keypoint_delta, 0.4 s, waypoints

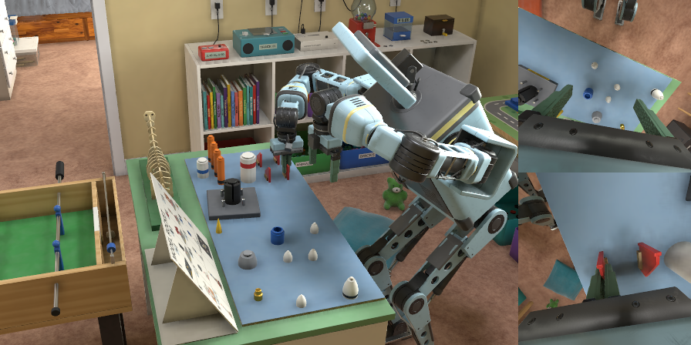R 97 1056 1937, 0 100 0, -97 1 -26, 4. L 183 835 1534, 0 100 0, 42 0 -91, 110. Base. Camera 1096, 0 48 88, 100 0 0

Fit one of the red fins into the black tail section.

R500488500496500499505500501 L500500500 B500500500
